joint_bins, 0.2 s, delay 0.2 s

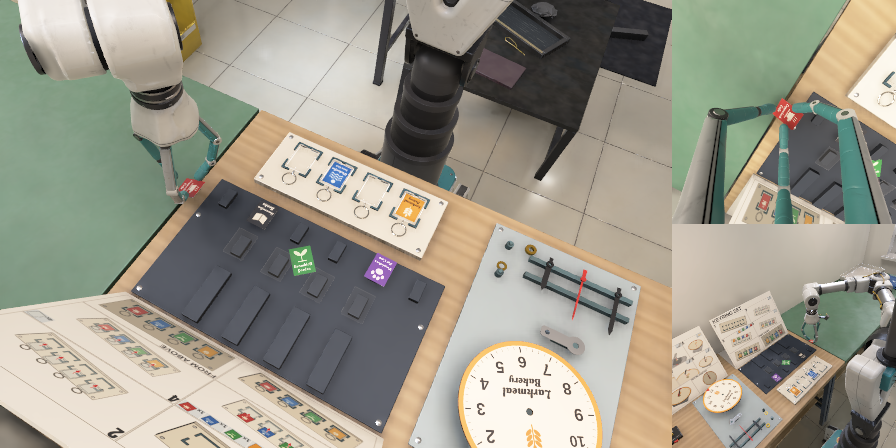R joints 102 55 -97 109 -92 91 139, 487 -233 41, 0 -11 -99, -7 99 -11, 30, tips 0 -21 200, 19 10 199, -19 11 200. Torso joints 262. Camera 739 167 644, -45 -23 -87, -51 86 4

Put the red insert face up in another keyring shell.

133 129 125 139 128 125 71 39 128 128 128 128 128 128 128 128 128 127
